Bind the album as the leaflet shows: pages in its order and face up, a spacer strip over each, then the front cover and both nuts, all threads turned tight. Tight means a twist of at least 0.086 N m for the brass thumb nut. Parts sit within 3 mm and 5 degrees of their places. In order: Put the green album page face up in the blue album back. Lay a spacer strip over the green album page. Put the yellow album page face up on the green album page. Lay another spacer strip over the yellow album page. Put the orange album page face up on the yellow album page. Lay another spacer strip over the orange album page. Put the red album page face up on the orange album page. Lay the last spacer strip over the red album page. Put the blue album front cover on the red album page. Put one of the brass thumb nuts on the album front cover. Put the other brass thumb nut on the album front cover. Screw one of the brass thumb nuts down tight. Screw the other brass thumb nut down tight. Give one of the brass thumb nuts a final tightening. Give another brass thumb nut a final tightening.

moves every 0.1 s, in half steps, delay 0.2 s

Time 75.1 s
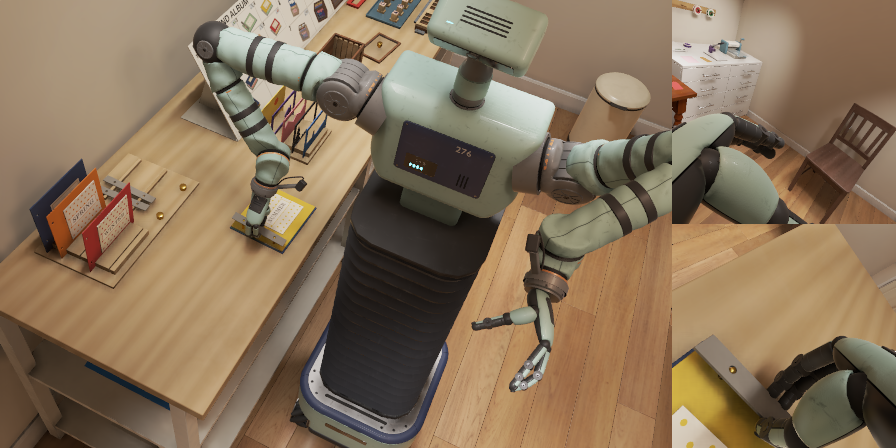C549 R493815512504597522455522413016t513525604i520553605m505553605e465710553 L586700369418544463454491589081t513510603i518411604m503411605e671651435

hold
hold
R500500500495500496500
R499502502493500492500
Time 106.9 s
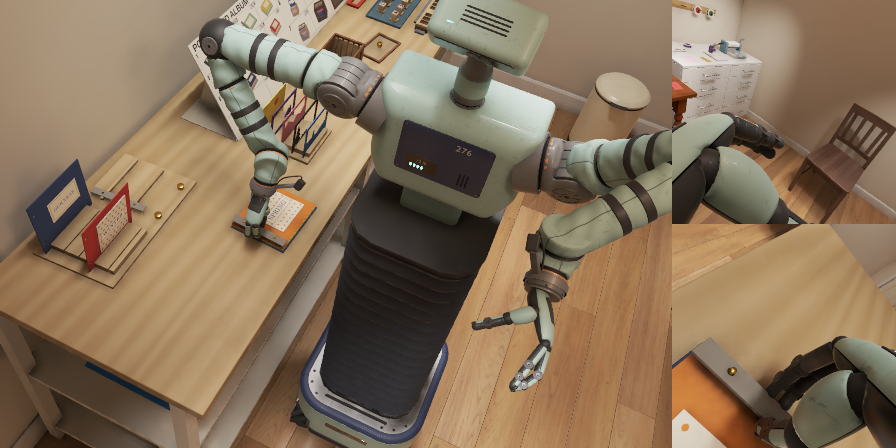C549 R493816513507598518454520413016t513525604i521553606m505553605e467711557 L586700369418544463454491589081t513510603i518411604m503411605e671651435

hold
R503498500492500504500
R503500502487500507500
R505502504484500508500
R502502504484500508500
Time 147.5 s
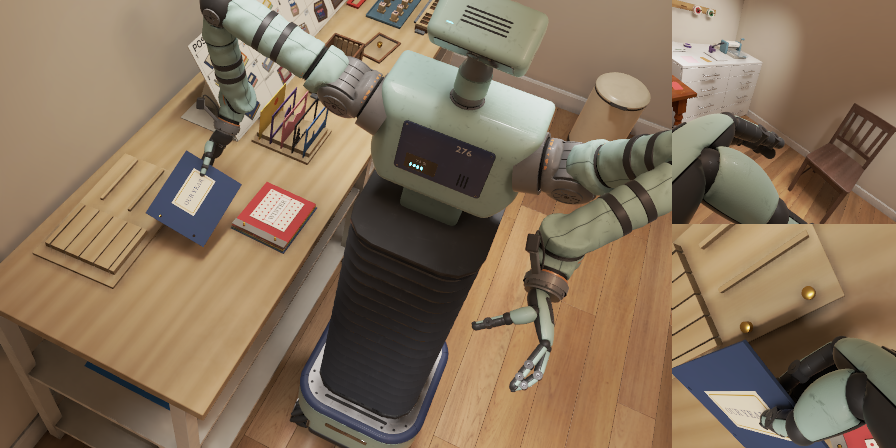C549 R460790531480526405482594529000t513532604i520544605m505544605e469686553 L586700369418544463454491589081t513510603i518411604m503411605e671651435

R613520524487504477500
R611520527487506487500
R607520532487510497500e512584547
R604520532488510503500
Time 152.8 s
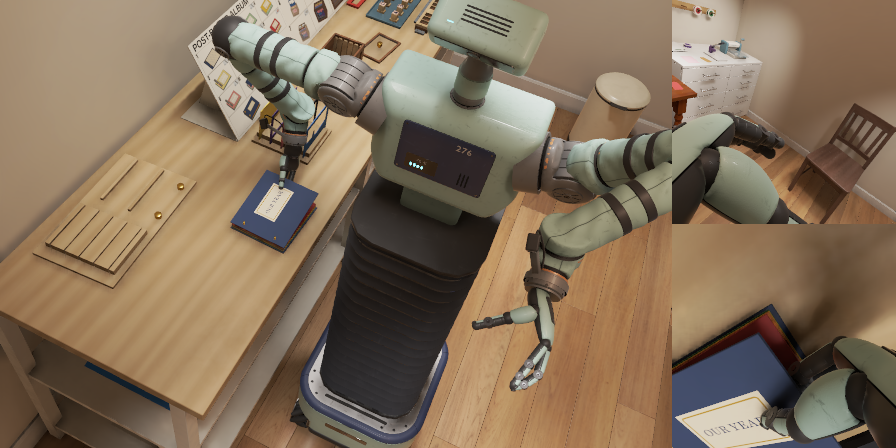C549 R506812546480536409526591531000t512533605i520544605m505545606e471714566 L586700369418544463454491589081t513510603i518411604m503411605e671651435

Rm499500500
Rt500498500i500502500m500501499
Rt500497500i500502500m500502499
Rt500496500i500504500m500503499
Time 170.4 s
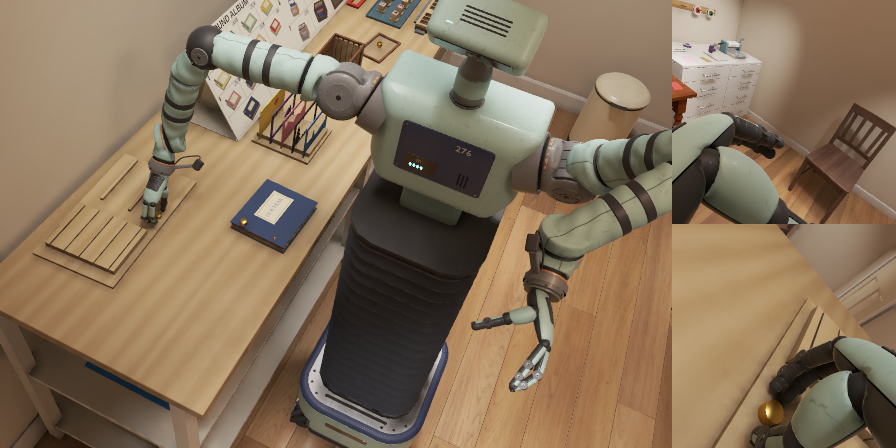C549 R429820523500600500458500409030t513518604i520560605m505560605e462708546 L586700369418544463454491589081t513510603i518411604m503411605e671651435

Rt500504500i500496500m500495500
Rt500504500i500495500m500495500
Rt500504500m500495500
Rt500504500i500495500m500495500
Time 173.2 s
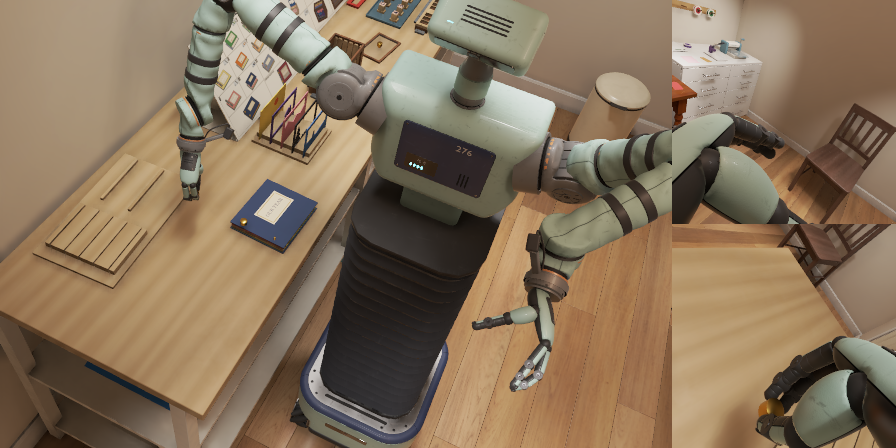C549 R457791517505599515486516402010t513527604i520550605m506550606e473676554 L586700369418544462454491589081t513510603i518411604m503411605e671651435

R600542455488446470500
R591554464483446477500
R585556482477452497500
R577554498472462517500
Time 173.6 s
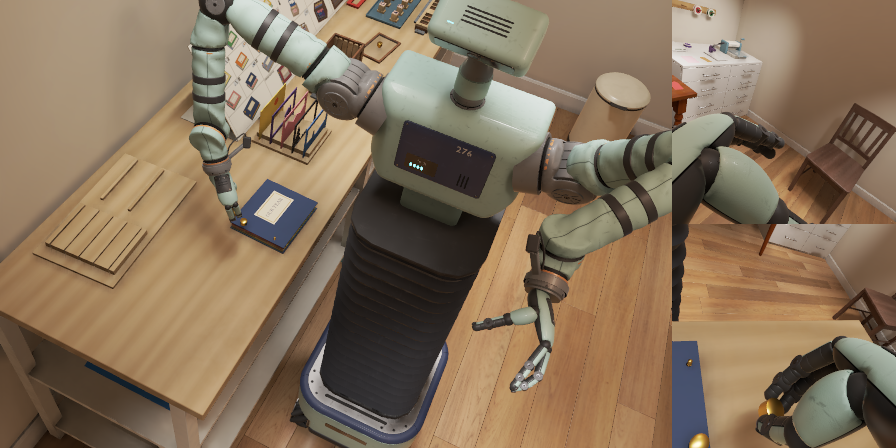C549 R483798506517597517533511406010t513527604i520550605m506550606e466690550 L586700368418544463454491589081t513510603i518411604m503411605e671651435

R562542505476474522500
R544528508484484521500
R524512505490492513500
R509502502
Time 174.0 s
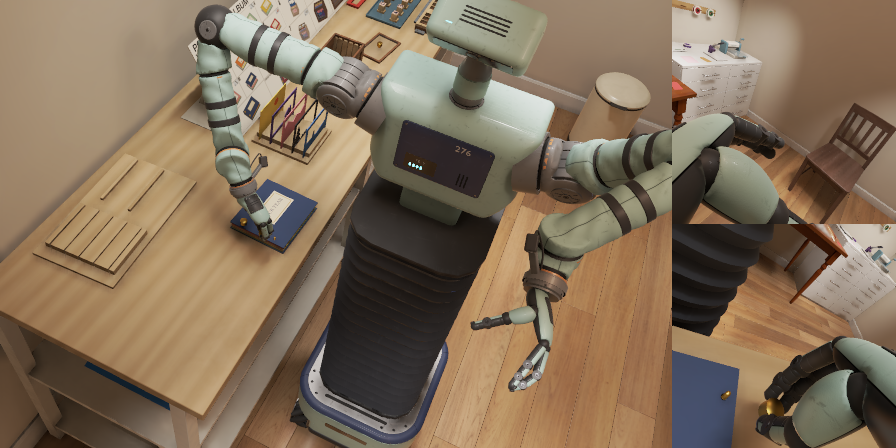C549 R497808505506600504555500416010t513527604i520550605m506550606e466702555 L586700369418544463455491589081t513510603i518411604m503411605e671651435

hold
hold
R510498507t500510497i499495498m499494497
R519502515502500501500t500511497m499493497
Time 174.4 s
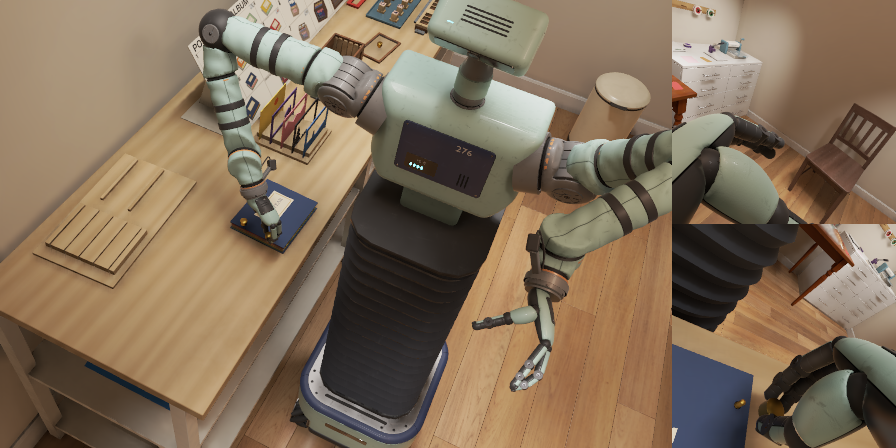C549 R499811505500600500558500418010t513527604i520550605m506550606e467705557 L586700369418544463454491589081t513510603i518411604m503411605e671651435

R519506515i499494498
R514508508i499495499
R506504505
R503500502
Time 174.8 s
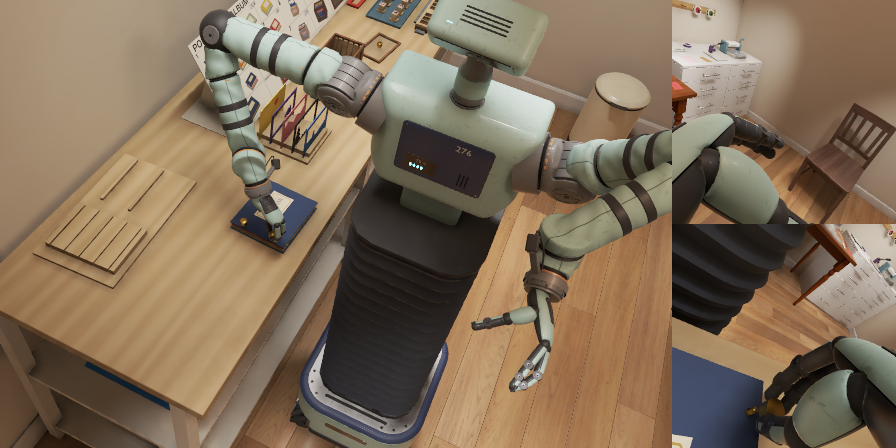C549 R502812507500600500558500418010t513527604i520550605m505549605e467707559 L586700369418544463454491589081t513510603i518411604m503411605e671651435

hold
hold
hold
R500498500
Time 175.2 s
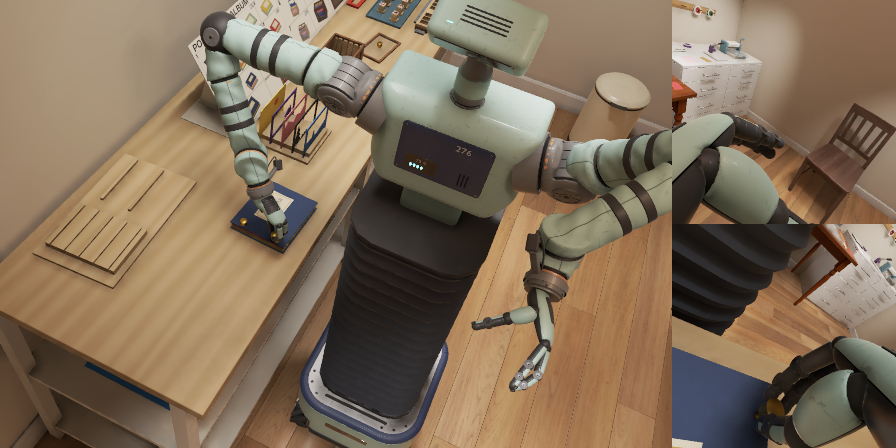C549 R503813508500600500558501418010t513527604i520550605m505549605e467708559 L586700369418544463454491589081t513510603i518411604m503411605e671651435

R500502500
R502502501
R502502501
R502502501
R502504501
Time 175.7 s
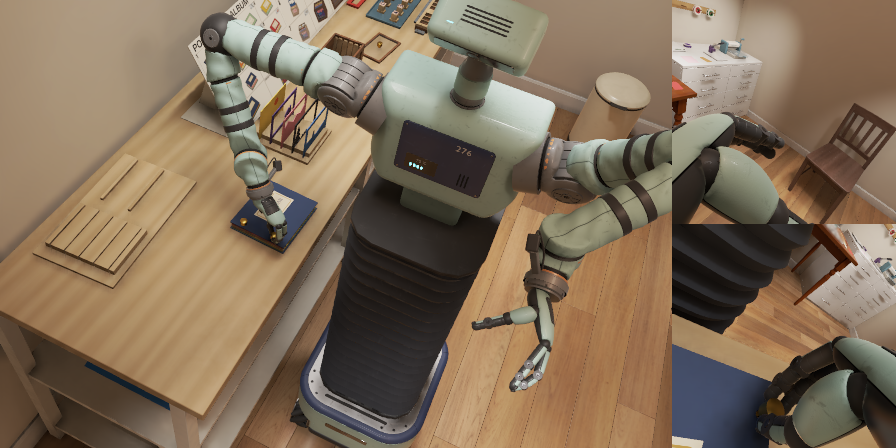C549 R503813508500600500558501418010t513527604i520550605m505549605e467708559 L586700369418544463454491589081t513510603i518411604m503411605e671651435

R502506501
R502496501
hold
hold
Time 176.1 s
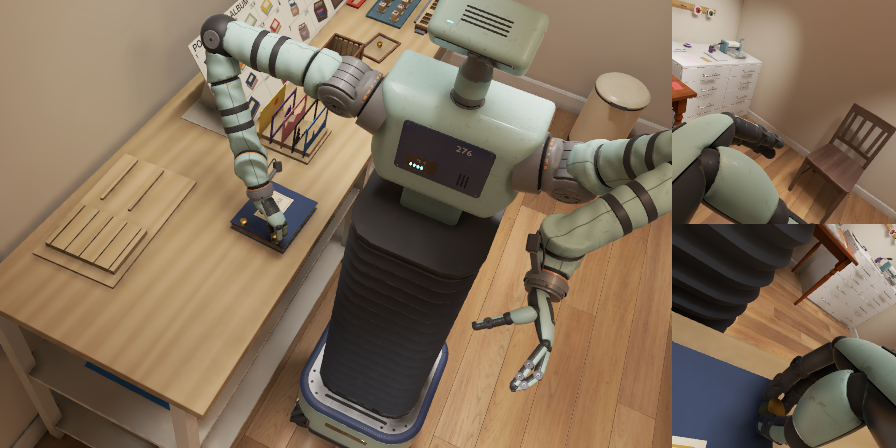C549 R503815508500600500558501418009t513527604i520549605m505549605e467709559 L586700369418544463454491589081t513510603i518411604m503411605e671651435

hold
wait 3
R503498500
R503500500t499511496
R500500500
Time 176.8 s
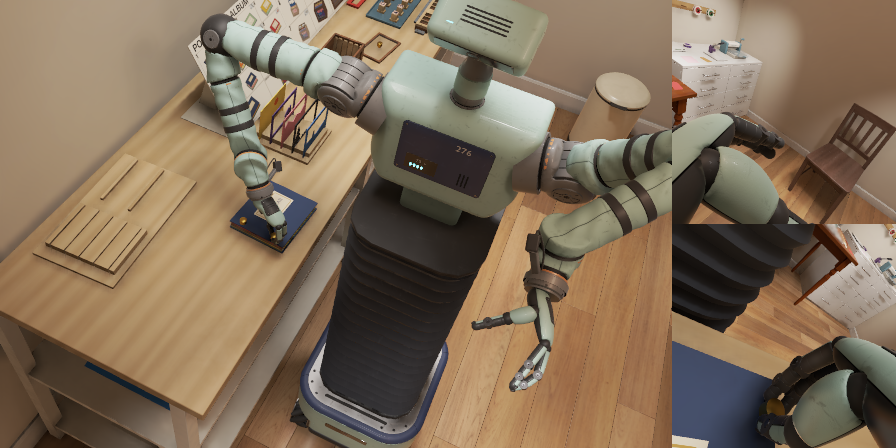C549 R503814508500600500558500418010t513527604i520549605m505549605e467709559 L586700369418544463454491589081t513510603i518411604m503411605e671651435

R500502500
R502502501
R502502501
R502502501
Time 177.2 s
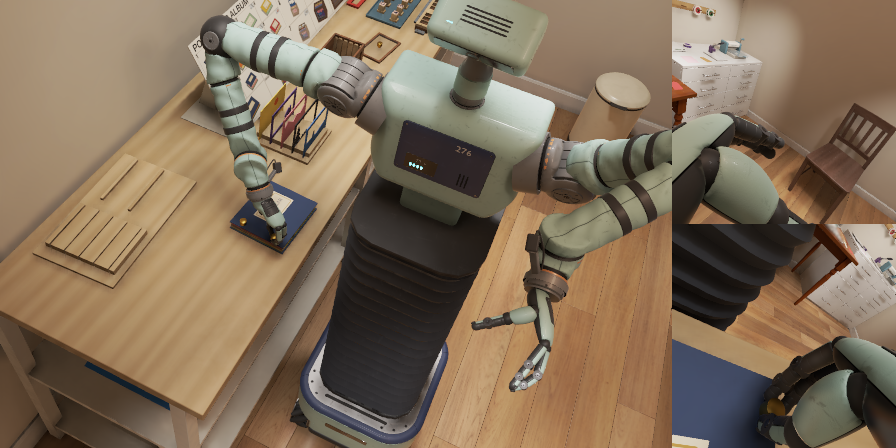C549 R503815507500600500558500418009t513527604i520549605m505549605e467710559 L586700369418544463454491589081t513510603i518411604m503411605e671651435

R502502501
hold
R500498503t499511497m501495498
hold
hold
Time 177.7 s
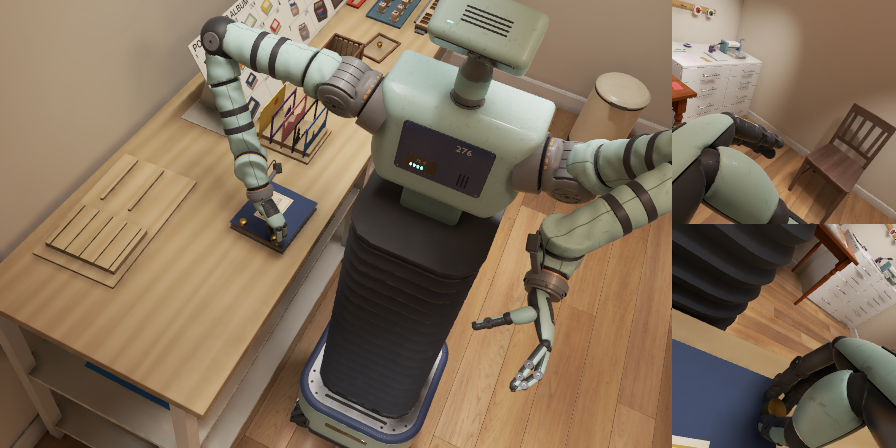C549 R503815507500600500558500418009t513527604i520549605m505548605e467710559 L586700369418544463454491589081t513510603i518411604m503411605e671651435

R503496502
R504496501
hold
R500494500
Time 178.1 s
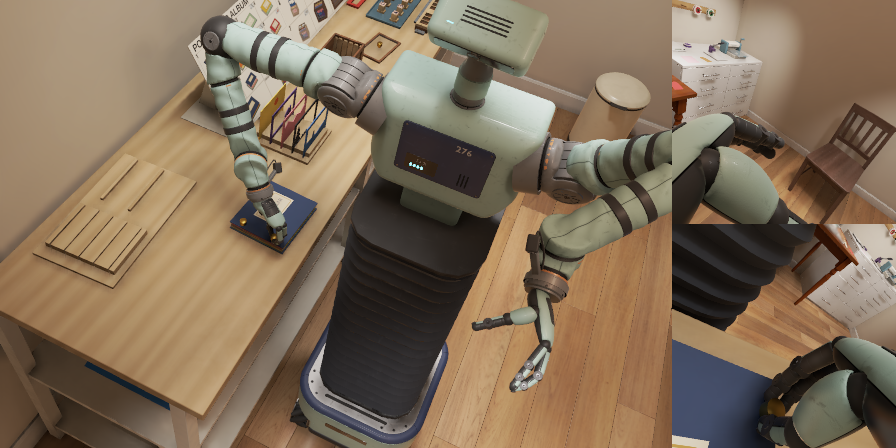C549 R503815508500600500558501418010t513527604i520549605m506549605e467710559 L586700369418544463454491589081t513510603i518411604m503411605e671651435

R498496499
R500500500
R500500500
R502502501
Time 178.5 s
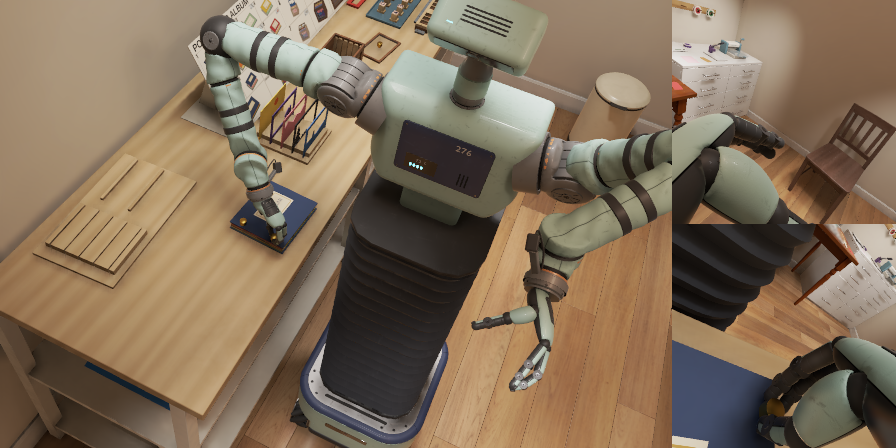C549 R503815507500600500558500418010t513527604i520549605m506549605e467710558 L586700369418544463454491589081t513510603i518411604m503411605e671651435

hold
R501502498
R500500500
R499496502
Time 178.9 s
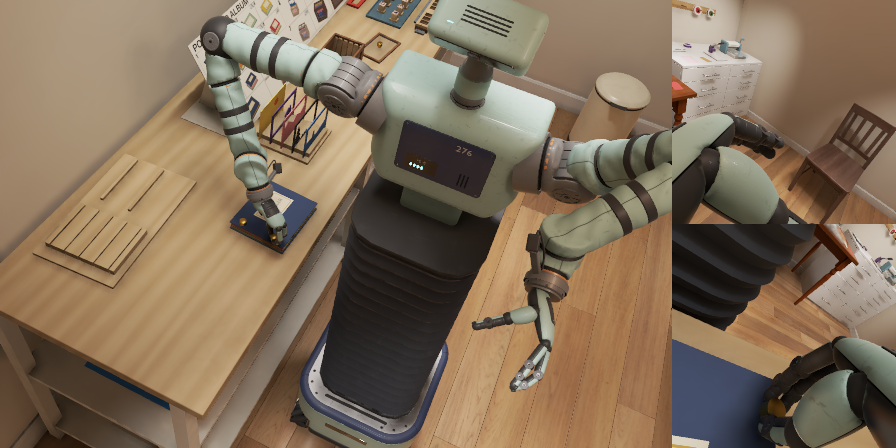C549 R503815507500600500558500418010t512527604i520549605m506549605e467710558 L586700369418544463454491589081t513510603i518411604m503411605e671651435

hold
R500500500
R502502501
R502502501
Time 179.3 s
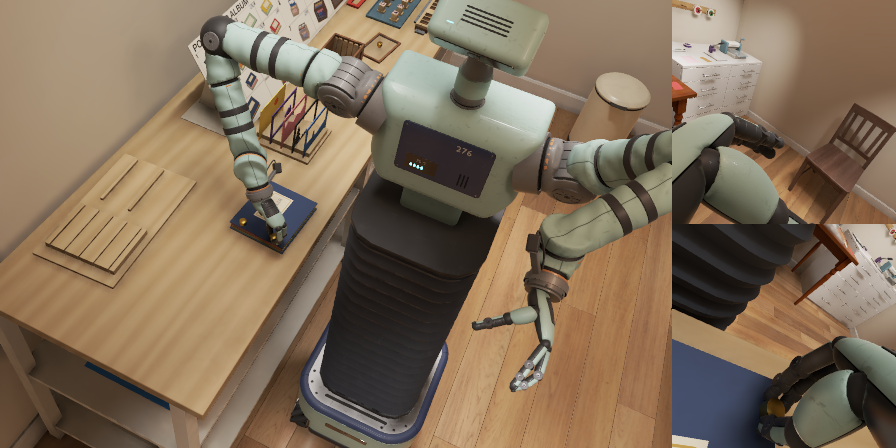C549 R503815507500600500558500418010t512527604i520549605m506549605e467710558 L586700369418544463454491589081t513510603i518411604m503411605e671651435

R500502500t501512496m499495498
R499502502
R500498503
hold
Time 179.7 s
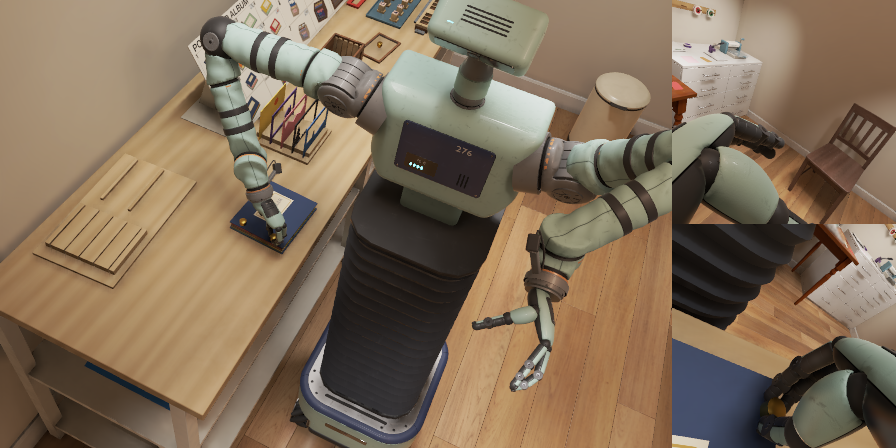C549 R503815507500600500558500418009t512527604i520549605m505549605e467710558 L586700369418544463454491589081t513510603i518411604m503411605e671651435

R502502501
hold
R502502501
hold
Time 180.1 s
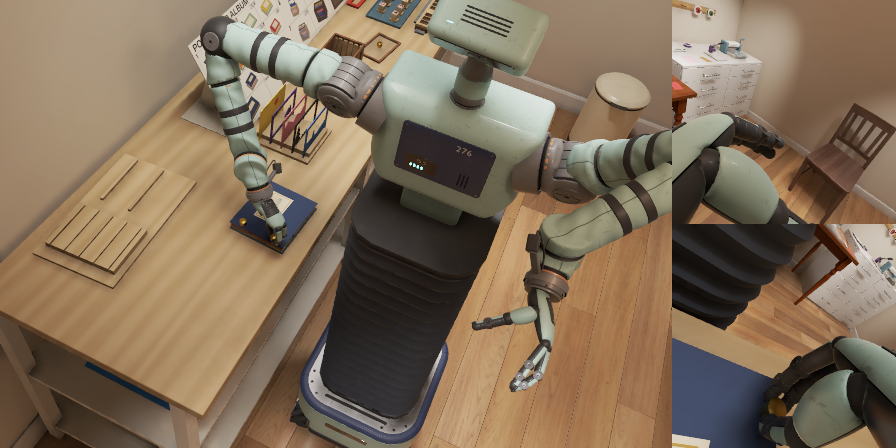C549 R503815507500600500558500418009t513527604i520549605m505549605e467710559 L586700369418544463454491589081t513510603i518411604m503411605e671651435

R501500506
R503498502
R503500500t501510497i499495498
hold
R502502501
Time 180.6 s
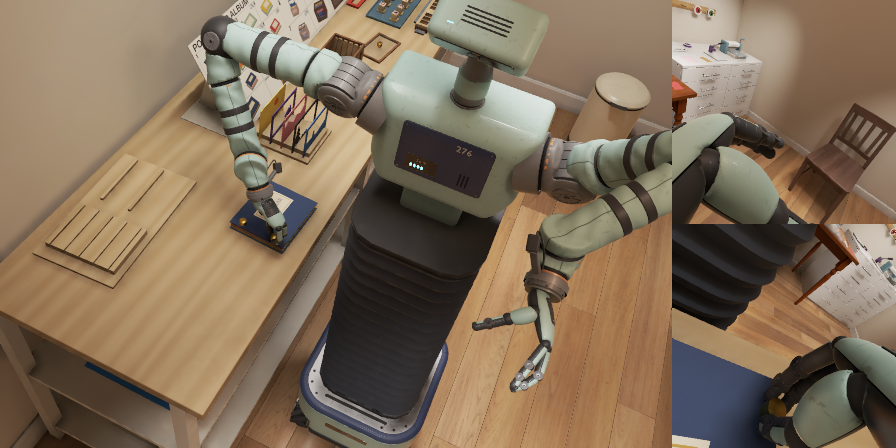C549 R503815508500600500558501418009t512527604i520549605m505549605e467710559 L586700369418544463454491589081t513510603i518411604m503411605e671651435

hold
hold
R502500504
R503498502
R503500500
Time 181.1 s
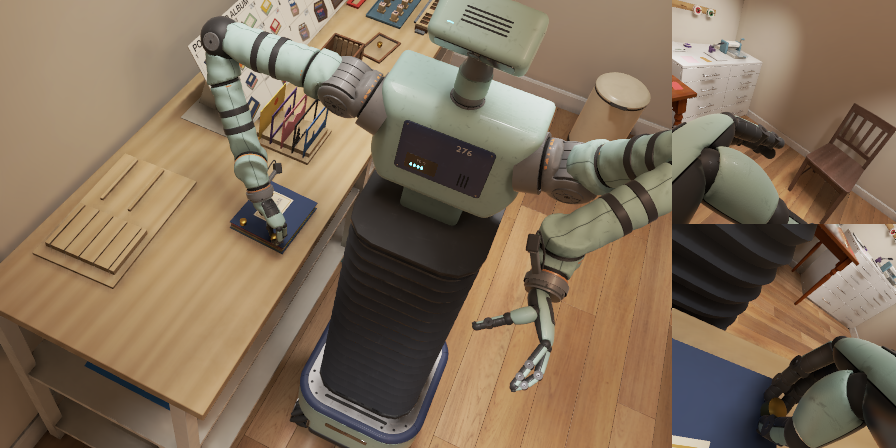C549 R503815508500600500558501418009t512527604i520549605m505549605e467710559 L586700369418544463454491589081t513510603i518411604m503411605e671651435

R502502501
R502502501
hold
R503500502
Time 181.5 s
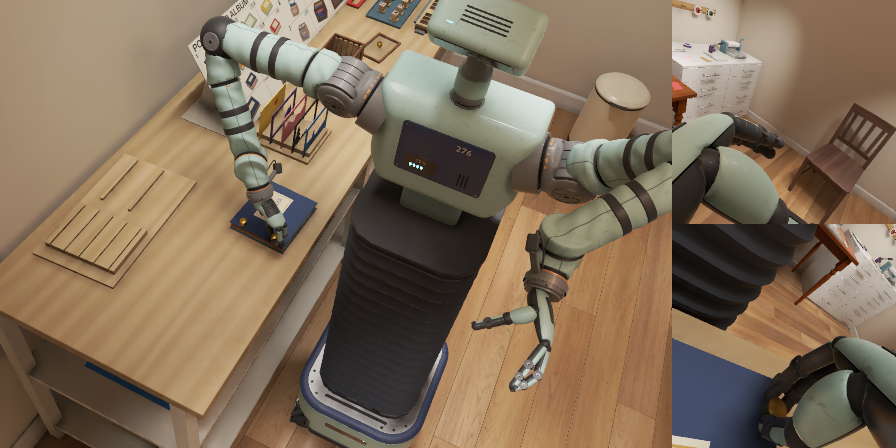C549 R503816508500600500558500418009t512527604i520548605m505549605e467710559 L586700369418544463454491589081t513510603i518411604m503411605e671651435

R504498501
R503500500
hold
R500500500
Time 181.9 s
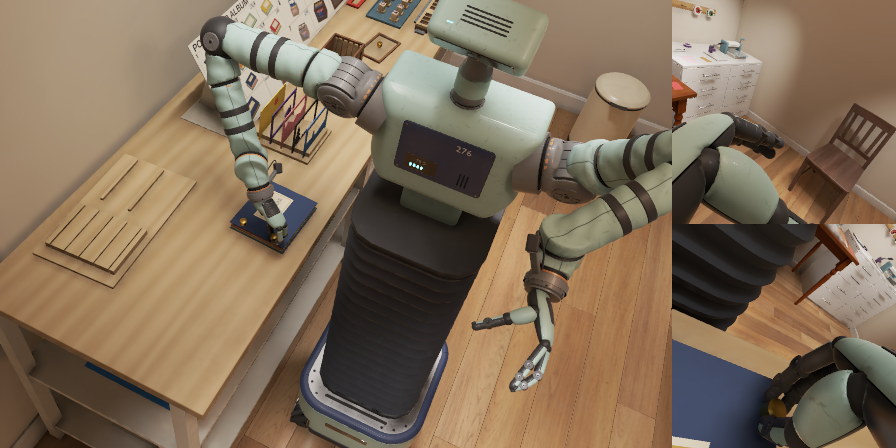C549 R503815507500600500558501418009t512527604i520548605m505549605e467710559 L586700369418544463454491589081t513510603i518411604m503411605e671651435

R500502500t502512497m500496499
hold
R503500500
R501498498
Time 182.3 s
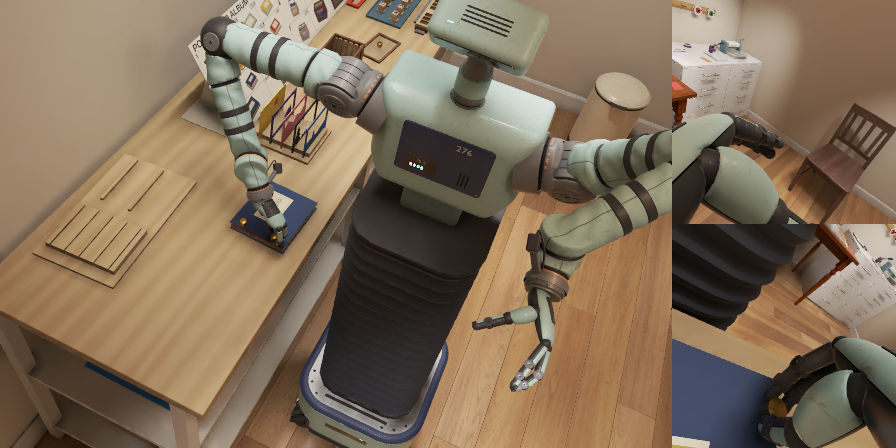C549 R503816507500600500558501418009t513527604i520548605m505549605e467710558 L586700369418544463454491589081t513510603i518411604m503411605e671651435

hold
R500500500
R500502500
hold
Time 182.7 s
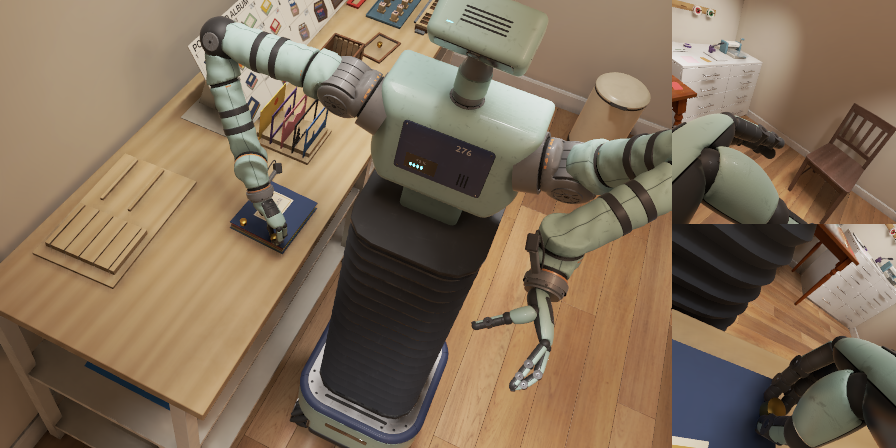C549 R503815507500600500558501418009t513527604i521549605m505549605e467710558 L586700369418544463454491589081t513510603i518411604m503411605e671651435

hold
R501500498
R501498496
hold
R501498496
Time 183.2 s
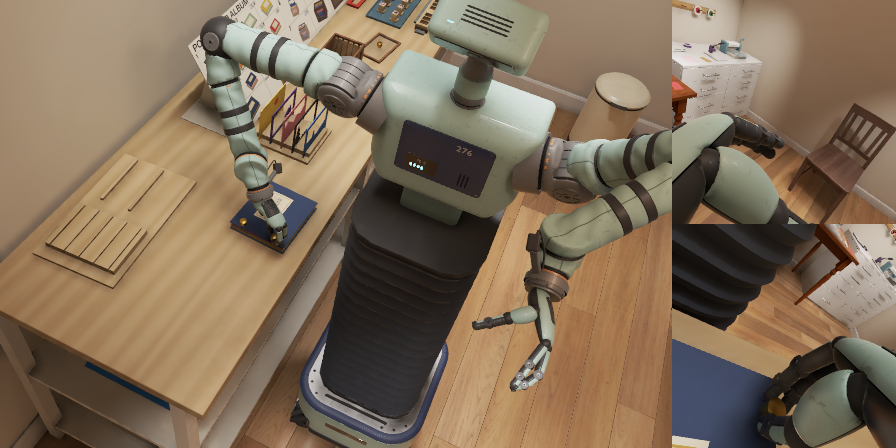C549 R503815507500600500558501418009t513527604i521549605m505548605e467710558 L586700369418544463454491589081t513510603i518411604m503411605e671651435

R500496497
hold
R497496500
R496496502
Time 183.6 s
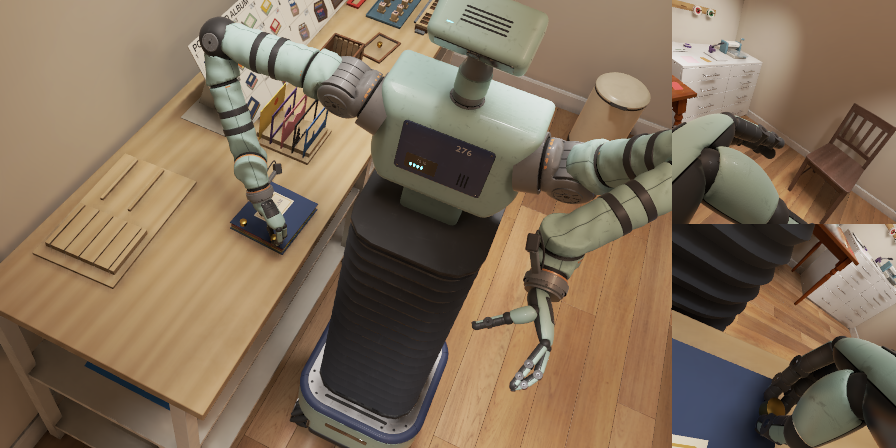C549 R503815507500600500558501418009t514527604i521549605m505549605e467710558 L586700369418544463454491589081t513510603i518411604m503411605e671651435

R500498503
R502500501
R502502501
R502502501
